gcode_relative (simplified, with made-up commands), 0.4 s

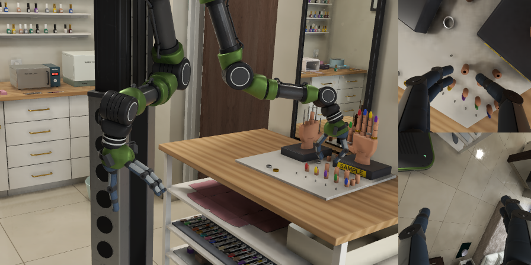R 142 -371 141, 50 0 -87, 87 0 50, 126, tips 0 -75 146, 12 74 147, -12 74 147. L 517 449 71, -12 0 -99, 99 2 -12, 41, tips 0 29 146, 12 -28 146, -12 -28 146. Base. Camera 708 -1375 637, -36 89 -27, 92 38 4

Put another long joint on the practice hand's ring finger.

T2 G91 G1 X-0.1 Y0.2 Z-13.1 A0.0 B0.0 C0.0 S31.6
T2 M100 (thumb) 0.0 -5.2 0.0
T2 M100 (index) 0.0 5.4 0.1
T2 M100 (middle) 0.0 5.4 0.1
